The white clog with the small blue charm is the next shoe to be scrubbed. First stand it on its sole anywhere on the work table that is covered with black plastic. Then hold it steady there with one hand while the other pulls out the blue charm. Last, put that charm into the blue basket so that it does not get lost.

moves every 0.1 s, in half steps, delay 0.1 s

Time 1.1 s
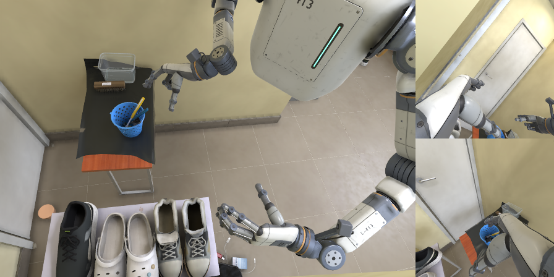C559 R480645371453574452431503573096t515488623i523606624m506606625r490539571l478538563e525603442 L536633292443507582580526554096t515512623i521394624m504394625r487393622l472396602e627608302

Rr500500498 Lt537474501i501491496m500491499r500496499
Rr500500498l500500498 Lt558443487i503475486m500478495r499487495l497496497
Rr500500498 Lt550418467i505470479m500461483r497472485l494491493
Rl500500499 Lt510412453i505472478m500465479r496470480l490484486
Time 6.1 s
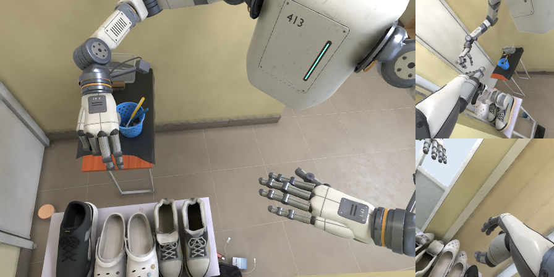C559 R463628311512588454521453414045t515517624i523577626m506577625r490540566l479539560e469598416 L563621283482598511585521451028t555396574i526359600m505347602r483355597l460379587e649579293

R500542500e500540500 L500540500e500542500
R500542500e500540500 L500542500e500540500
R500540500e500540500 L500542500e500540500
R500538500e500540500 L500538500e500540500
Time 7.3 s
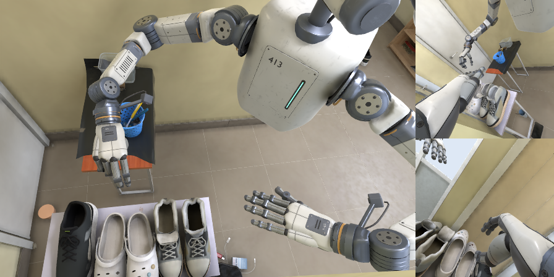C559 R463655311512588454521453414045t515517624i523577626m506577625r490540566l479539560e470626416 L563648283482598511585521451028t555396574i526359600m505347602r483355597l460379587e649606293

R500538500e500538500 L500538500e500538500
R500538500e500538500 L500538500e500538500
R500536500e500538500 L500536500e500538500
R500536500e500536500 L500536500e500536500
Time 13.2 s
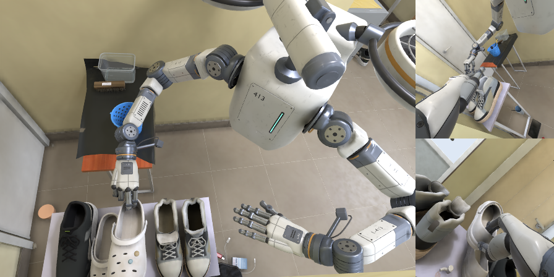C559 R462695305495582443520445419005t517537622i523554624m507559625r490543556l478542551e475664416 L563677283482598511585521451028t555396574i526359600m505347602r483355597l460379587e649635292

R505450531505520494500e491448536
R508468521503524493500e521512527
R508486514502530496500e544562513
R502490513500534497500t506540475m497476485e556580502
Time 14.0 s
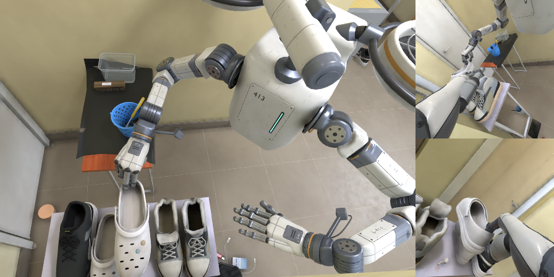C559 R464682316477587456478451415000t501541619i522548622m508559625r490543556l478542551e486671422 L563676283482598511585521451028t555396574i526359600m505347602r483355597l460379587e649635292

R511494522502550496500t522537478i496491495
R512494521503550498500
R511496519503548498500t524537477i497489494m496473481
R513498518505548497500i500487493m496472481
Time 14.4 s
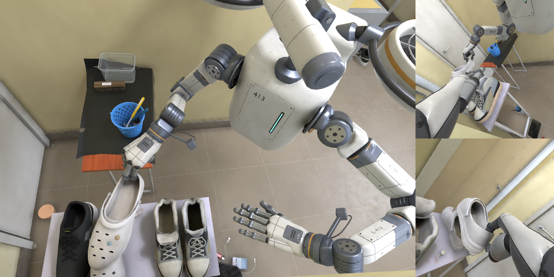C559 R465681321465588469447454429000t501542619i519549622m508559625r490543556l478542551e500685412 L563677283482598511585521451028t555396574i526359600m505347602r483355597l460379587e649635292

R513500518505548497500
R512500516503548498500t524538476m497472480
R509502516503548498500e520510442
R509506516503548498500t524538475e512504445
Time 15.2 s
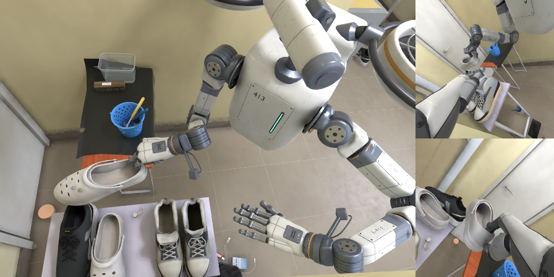C559 R469684331461592502409462482000t506540620i522551623m507559625r490543556l478542551e515692387 L563676283482598511585521451028t555396574i526359600m505347602r483355597l460379587e649635292

R513576532499540491500e540504515
R512578528499536491500
R512564521500528493500t520540473i497482490m498472480
R508544514499520496500
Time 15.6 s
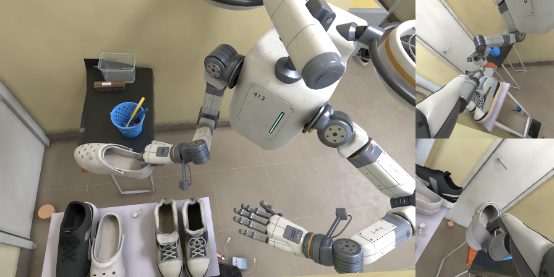C559 R473700338471595512405470511002t510539621i522553623m507559624r490543556l478542551e525693389 L563677283482598511585521451028t555396574i526359600m505347602r483355597l460379587e649635292

R503524508499512498500
Rm499473481
R500498500501500502500m499474482
Rt514541473i496479489m499476484
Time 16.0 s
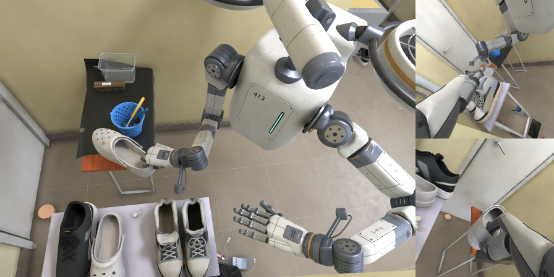C559 R474706340475596514406472521002t515538622i523554624m506557623r490543556l478542551e528693389 L563677283482598511585521451028t555396574i526359600m505347602r483355597l460379587e649635292

Rt510541473m500479486
hold
Rt505541473m499483488
hold
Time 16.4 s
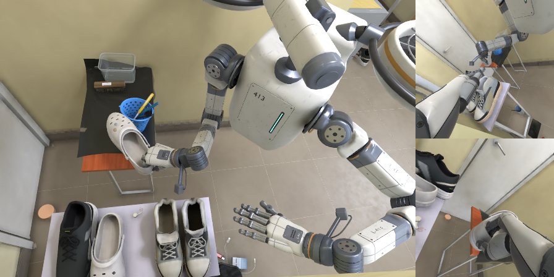C559 R474706340475596514406472521001t523537622i523554624m505552621r490543556l478542551e528693389 L563677283482598511585521451028t555396574i526359600m505347602r483355597l460379587e649635292

hold
hold
Rt503541474i495480490m499483489
hold
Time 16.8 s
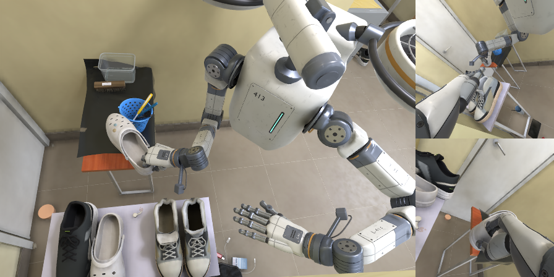C559 R474706340475596514406472521001t523537622i524554624m506553621r490543556l478542551e528693389 L563677283482598511585521451028t555396574i526359600m505347602r483355597l460379587e649635292

Rt502541473
hold
Rt502542473i495481490m499484490
hold
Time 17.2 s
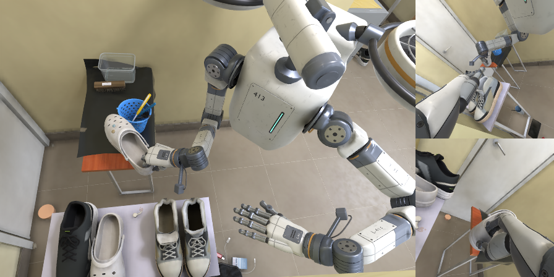C559 R474706340475596514406472521002t522537622i524554624m505553621r490543556l478542551e528693389 L563677283482598511585521451028t555396574i526359600m505347602r483355597l460379587e649635292

Rt501541474
Rm498482489
R500498500502500503500
hold
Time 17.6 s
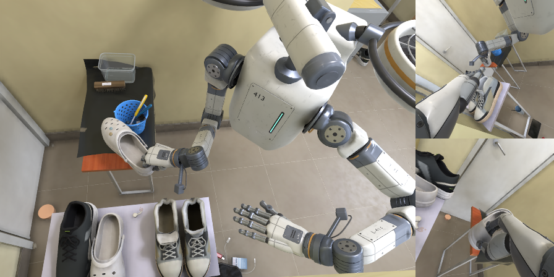C559 R474706340475596514406472521002t521537622i524554624m507554622r490543556l478542551e528693389 L563677283482598511585521451028t555396574i526359600m505347602r483355597l460379587e649635292

Rt500541474
R500500500
hold
hold
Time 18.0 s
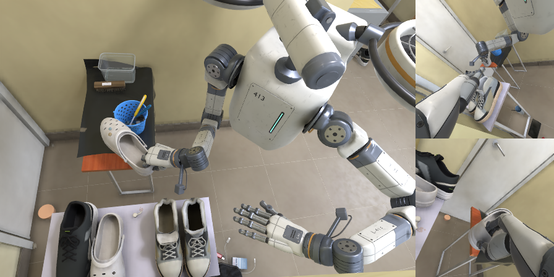C559 R474706340474595515406471520002t520538622i524554624m506554623r490543556l478542551e528693389 L563677283482598511585521451028t555396574i526359600m505347602r483355597l460379587e649635292

hold
Rt499541474m499482489
R501500502500498500500
R501506504497490495500
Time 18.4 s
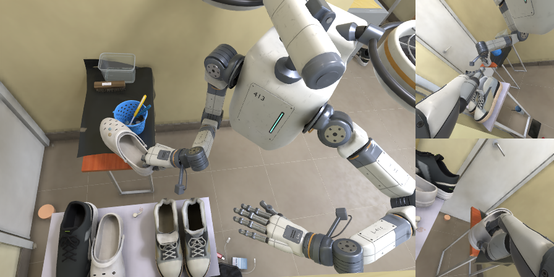C559 R474706340474595515406471520002t520538622i524554624m506554623r490543556l478542551e528693389 L563677283482598511585521451028t555396574i526359600m505347602r483355597l460379587e649635292

R500514510496482491500
R499516513493478490500
R500516514493476490500t499541474m500482489
R499514513493476490500e489494554
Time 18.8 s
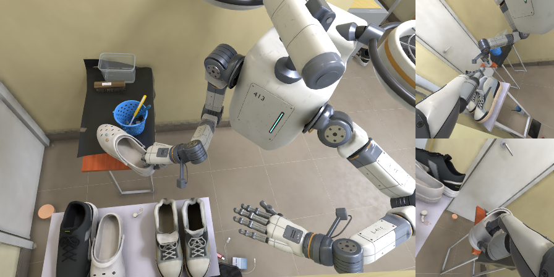C559 R474709342479597508403478511002t519538622i523554624m505555623r490543556l478542551e528692396 L563677283482598511585521451028t555396574i526359600m505347602r483355597l460379587e649635292

R500514510494482492500e479494549
R503516510495490493500e479494539
R504518509498498497500t499540475i496482491m499479488e487494526
R504520509499502498500e492494520
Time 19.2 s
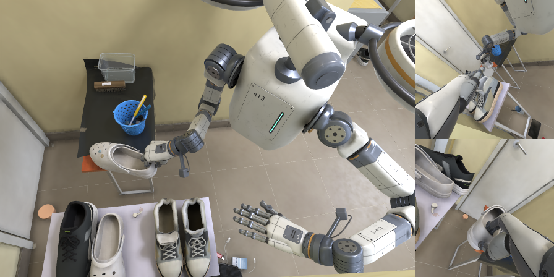C559 R475712344485599501401485498003t516538622i524554624m506558624r490543556l478542551e525691407 L563677283482598511585521451028t555396574i526359600m505347602r483355597l460379587e649635292

R503518508499504498500m499478486e493496517
R502510503t501539476i497481490e494498509
Re500500503
hold
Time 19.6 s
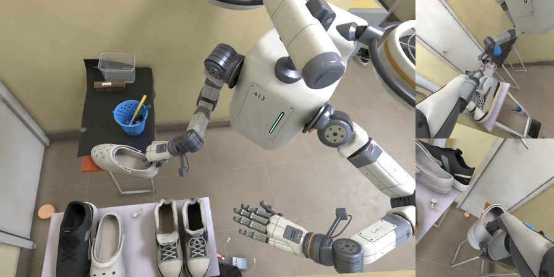C559 R476716345487599500401487500002t514539622i522554624m505558624r490543556l478542551e523690410 L563676283482598511585521451028t555396574i526359600m505347602r483355597l460379587e649635292

R501500502500500500500
hold
hold
hold
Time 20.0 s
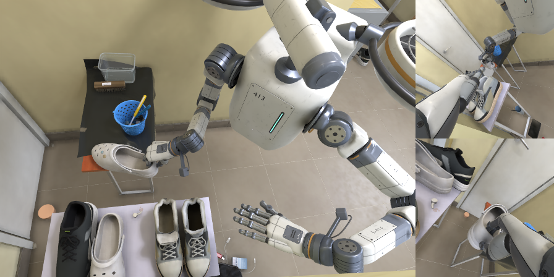C559 R476716346487599500401487499002t514539622i522554624m505558624r490543556l478542551e523690410 L563677283482598511585521451028t555396574i526359600m505347602r483355597l460379587e649635292

hold
hold
Ri497480489
hold
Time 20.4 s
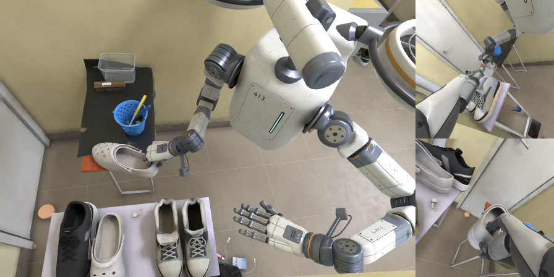C559 R476716346487599500401487500002t514539622i522554624m505558624r490543556l478542551e523690410 L563677283482598511585521451028t555396574i526359600m505347602r483355597l460379587e649635292

hold
R499496498502506503500t501539476i496482491e488502494
R502492499503512508500e479504488
R502494499504514509500i496483492e488504484
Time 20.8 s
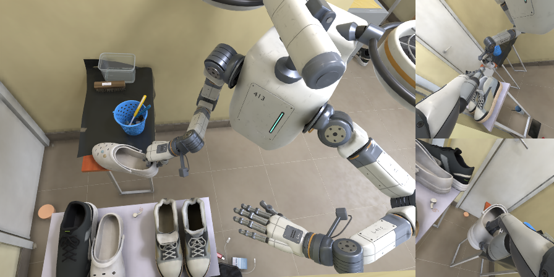C559 R476716346486599501401486502002t514538622i524553624m505558624r490543556l478542551e522690409 L563676283482598511585521451028t555396574i526359600m505347602r483355597l460379587e649635292

R500496500504516509500i496485493m499477486
R500498500501516504500
R501502502500514500500t506537477i496485492m499475484
R501506502499514498500t513536479i495494497m498477485
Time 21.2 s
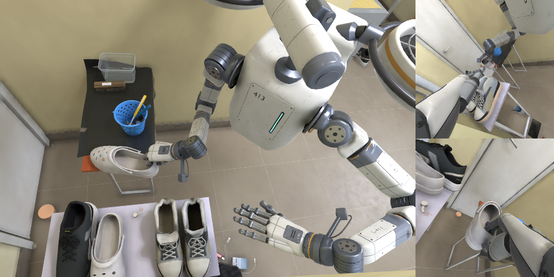C559 R476715346482598505403481513000t504541620i526549623m507557624r490543556l478542551e522691405 L563676283482598511585521451028t555396574i526359600m505347602r483355597l460379587e649635292

R500508500498512497500t517535480i496498499
Rt519539478i496493498m497473484
Rt520538478i496487494
R500502503t521538477i496484492m497471482
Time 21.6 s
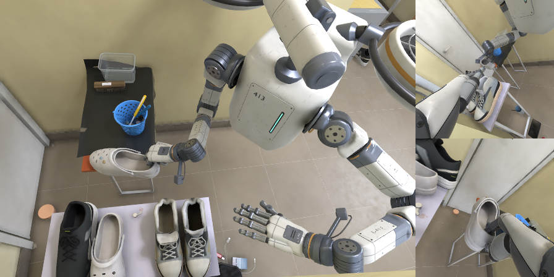C559 R476716346483598505404483521000t501543619i523548623m507557624r490543556l478542551e523692403 L563677283482598511585521451028t555396574i526359600m505347602r483355597l460379587e649635292

hold
R500500500500502500500t522540475i496485492m497471481
R501498502501502509500t523540475i496484491
R502498503503504515500t524540474m497471480
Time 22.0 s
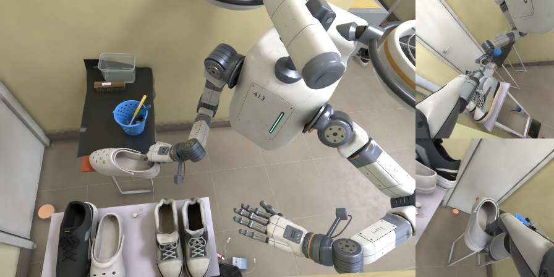C559 R476716346483598505404482521000t501542620i522547623m507557624r490543556l478542551e523692403 L563677283482598511585521451028t555396574i526359600m505347602r483355597l460379587e649635292

R501498504503504518500
R501496504504504519500t526541473i496486492m497470479
R500498510503510515500
R499500513500514507500t527541473
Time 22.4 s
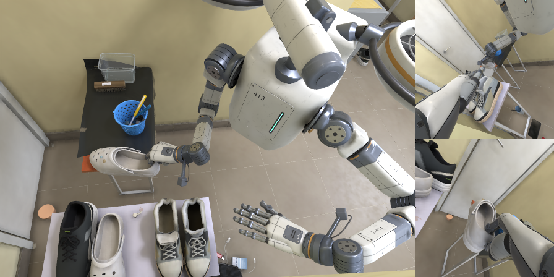C559 R476716347471595509407470523000t501542620i523547623m507557625r490543556l478542551e524692404 L563677283482598511585521451028t555396574i526359600m505347602r483355597l460379587e649635292

R500502517501516504500t528542472
R498502518501516504500i496484491
R497504517501516504500
R498504514502514503500
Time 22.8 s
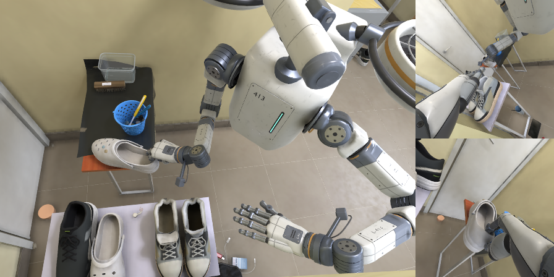C559 R475716351469594512412466533000t502542620i522547623m507557625r490543556l478542551e526692403 L563676283482598511585521451028t555396574i526359600m505347602r483355597l460379587e649635292

R500502507502508503500
hold
R500498500t527542470i496483490
hold
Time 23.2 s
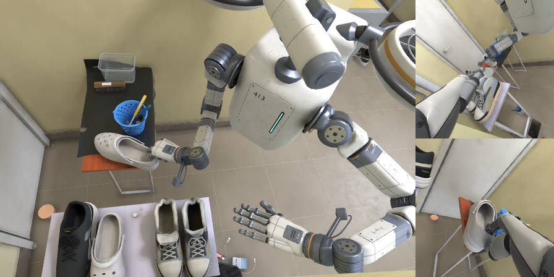C559 R475717353468594515415465539000t502542620i522547623m507557625r490543556l478542551e527692402 L563677283482598511585521451028t555396574i526359600m505347602r483355597l460379587e649635292

hold
hold
R498500501
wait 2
R500500500
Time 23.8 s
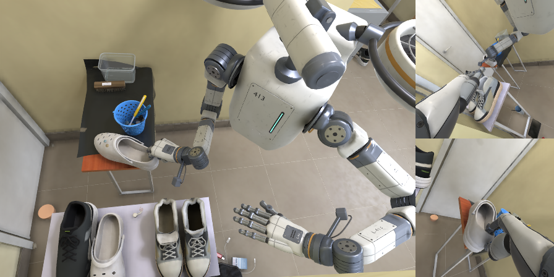C559 R475717353468594515415465539000t502542620i522547623m507557625r490543556l478542551e527692402 L563677283482598511585521451028t555396574i526359600m505347602r483355597l460379587e649635292

hold
hold
R505504497501506502500e496502491
R509508491501510504500
R509508491501508504500
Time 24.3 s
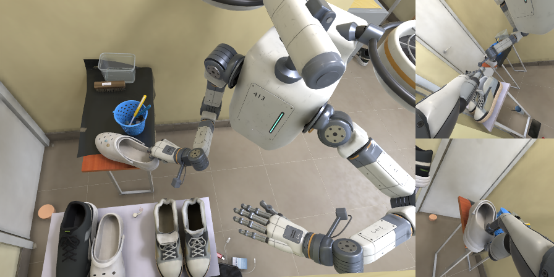C559 R475718353468593517416464541000t502542620i522547623m507557625r490543556l478542551e526692401 L563677283482598511585521451028t555396574i526359600m505347602r483355597l460379587e649635292

R508508494501504502500t522536480i497486492m497476485
R505506497t509513496i499495498m499491496
R502502499501502502500t500499500i500501500m500501500
Rt501497500i500503500m500503500
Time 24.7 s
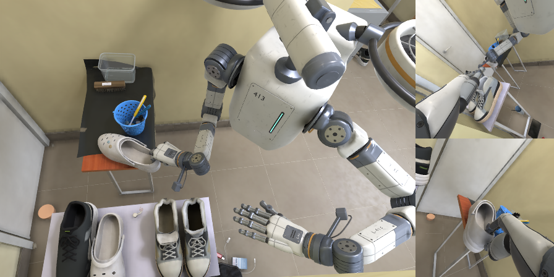C559 R477720351468593518418464543000t501541620i522548623m508557625r490543556l478542551e527692398 L563676283482598511585521451028t555396574i526359600m505347602r483355597l460379587e649635292

Rt501495500i500505500m500505500
Rt509482503i502519501m500516499r500498503l500498504
Rt514480504i501521502m500517499r500497504l500499503
Rt513485503m499511500r500498506l501498506
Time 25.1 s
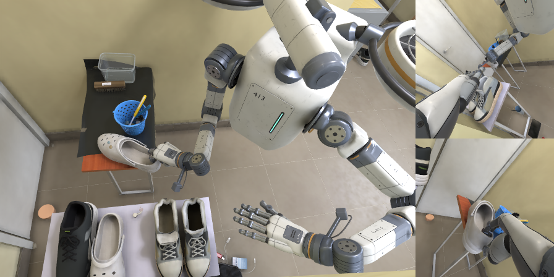C559 R477719351468593518418463544020t505529622i523560624m508568625r490542558l478541553e527692398 L563677283482598511585521451028t555396574i526359600m505347602r483355597l460379587e649635292

Rt507496502i500507501m499501501l501500503
Rt502502501m499496501l500500503
R500496500r500500502l500500502
R499474498r500500502
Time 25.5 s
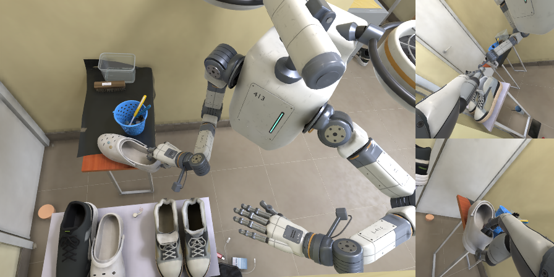C559 R477719351468593518418463544036t515521625i523571625m507573626r490540563l478540557e527692398 L563677283482598511585521451028t555396574i526359600m505347602r483355597l460379587e649635292

R495450496499498498500r500500502e504502488
R489438498499494498500r500500502l501500501e509502489
R481436501500488500500
R476442505501482502500l500499501
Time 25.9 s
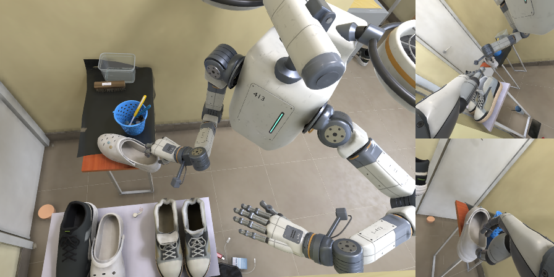C559 R475708351468593517416464541034t515522625i523571625m507571626r490540565l479540559e528693396 L563677283482598511585521451028t555396574i526359600m505347602r483355597l460379587e649635292

R475456506501480502500l500499501
R483476504
hold
hold
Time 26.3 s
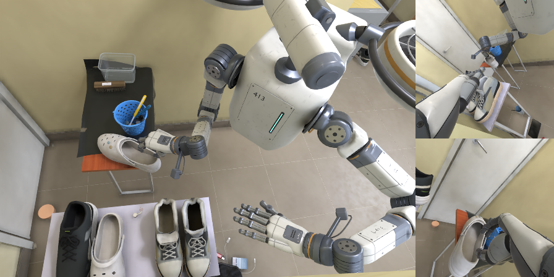C559 R471701352466593514413463532034t515522625i523571625m507571626r490540566l479539560e524692398 L563676283482598511585521451028t555396574i526359600m505347602r483355597l460379587e649635292

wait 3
R502502499
hold
R500502500
hold
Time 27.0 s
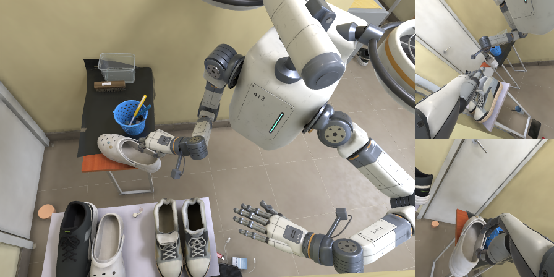C559 R471701352465593514413463532034t515522625i523571625m507571626r490540566l479539560e524692398 L563677283482598511585521451028t555396574i526359600m505347602r483355597l460379587e649635292

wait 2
Rt500496500i500505501m499496498
Rt500486501i498516502m499483486
Rt500474500i495527500m499476470
Rt500471498i494527497m500478456
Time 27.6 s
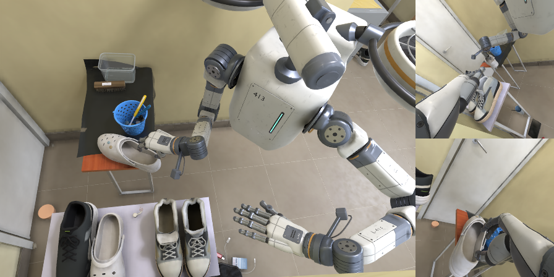C559 R471701352465593514413463532042t515514626i522582627m506559617r490540566l479539560e524692398 L563677283482598511585521451028t555396574i526359600m505347602r483355597l460379587e649635292

Rt500479497i494518496m501489468
hold
Rm500499494
Rm500501495
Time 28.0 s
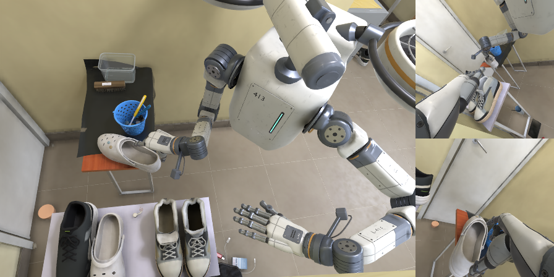C559 R471701352465593514413463532070t515489623i516605624m506543578r490540566l479539560e524692398 L563677283482598511585521451028t555396574i526359600m505347602r483355597l460379587e649635292

hold
Rt500504501i499496501
R490496503499492496500t500515501i499482498 L487502509
R477490506497480490500t501517498i500482497 L470506524
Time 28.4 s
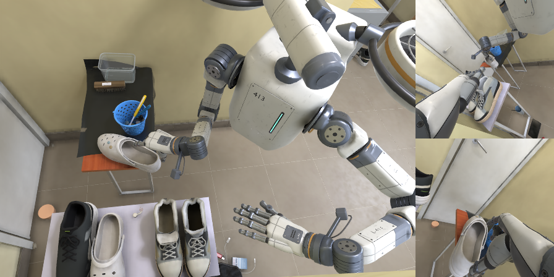C559 R471701352466593513413463532068t515490623i515603624m506544574r490540566l479539560e524692398 L563677283482598511585521451028t555396574i526359600m505347602r483355597l460379587e649635292

R465484510498470484500t500514495i500485491 L448512541
R456482511499464481500t500511488i501488485 L433516555
R449480511498460480500t500510485i501489487 L423518564
R448478510497458478500t501512488i501490493 L418518568498498501500
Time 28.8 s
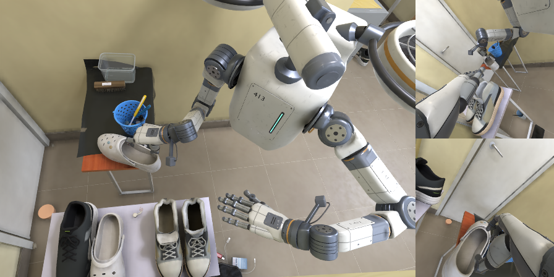C559 R463698354476597505404475510036t515511616i515579612m506544574r490540566l479539560e519691404 L550680293482598511585521451028t555396574i526359600m505347602r483355597l460379587e643643289

R451482510498460477500t501512493i501491498 L419516565
R452488512498460480500t502510498i501495500e451482528 L420518564500498500500
R449496514498458480500t502509499i501495500 L418518568
R449502514497458478500t500502500i500499500 L418518568
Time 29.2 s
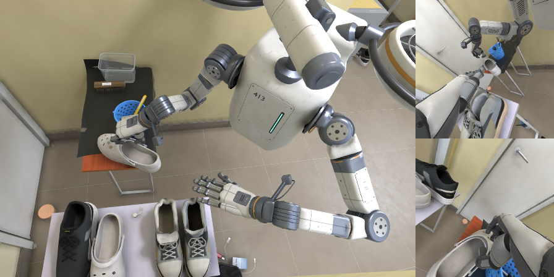C559 R452694356491600499403491479018t517524606i517569608m506544574r490540566l479539560e508688409 L532683308482598510586520452028t555396574i526359600m505347602r483355597l460379587e627656284

R452506515497460478500t499503498i501491496m500500499r500500498l500501498 L420518564
R452512515497460478500t500499500i500497500m500500501r500500501l501500500 L420520564498498501500
R450518516497458478500t501502500m500500501r500500501 L420520567
R451522518498458480500t501507499i501494499m500500499r500501500l501500500 L421520566501498502500e406550547
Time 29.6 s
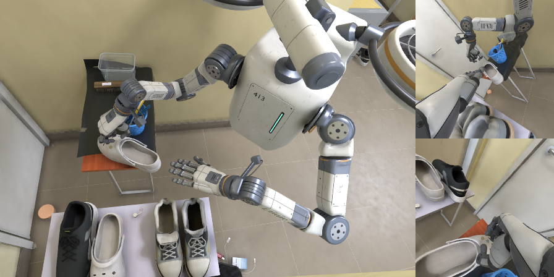C559 R441696359509600498414507450012t517527606i518564607m506544574r490540566l479539559e498683414 L514687322482598510586520453028t555396574i526359600m505347602r483355597l460379587e605666285

R451524518498460480500t500500501i500501500m500500499r500500499 L420522564e410556566
R451526518497460478500t500499501m500500501r500499500l499500500 L419524562e415544570
R451524518498460480500t500498501m500500501r500500501l500500501 L418530558
R453524516499462481500 L417536556498498501500
